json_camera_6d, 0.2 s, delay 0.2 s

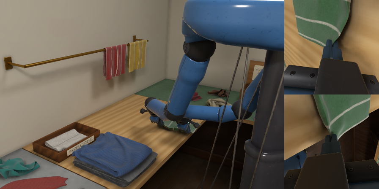R 274 218 1615, 31 59 75, 44 -79 43, 2. L 120 183 1707, 31 59 75, -44 79 -44, 3. Base. Camera 769, 2 -94 -33
{"right": {"position": [0.274, 0.218, 1.615], "rotation": [-0.844, -0.194, 0.499, 0.438, -0.787, 0.435], "gripper": 0.002}, "left": {"position": [0.120, 0.183, 1.707], "rotation": [0.845, 0.193, -0.499, -0.438, 0.785, -0.438], "gripper": 0.003}, "base": [0.000, 0.000, 0.000]}

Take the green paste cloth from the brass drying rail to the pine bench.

{"right": {"position": [0.252, 0.241, 1.580], "rotation": [-0.844, -0.195, 0.499, 0.441, -0.782, 0.440], "gripper": 0.000}, "left": {"position": [0.098, 0.205, 1.672], "rotation": [0.845, 0.193, -0.500, -0.439, 0.784, -0.439], "gripper": 0.000}, "base": [0.000, 0.000, 0.000]}
